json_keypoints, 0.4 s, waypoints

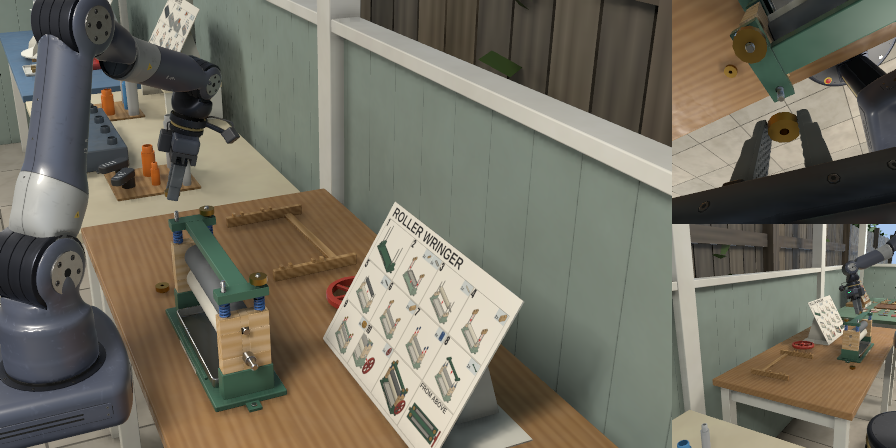R 334 297 275, -28 4 -96, -17 -99 0, 28. Base. Camera 14 -1270 898, 35 84 -41, 92 -39 -1
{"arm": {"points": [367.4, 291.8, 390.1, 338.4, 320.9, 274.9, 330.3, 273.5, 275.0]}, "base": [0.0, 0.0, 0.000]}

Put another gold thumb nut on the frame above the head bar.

{"arm": {"points": [369.9, 289.6, 369.3, 339.9, 304.7, 253.7, 336.5, 284.9, 253.7]}}
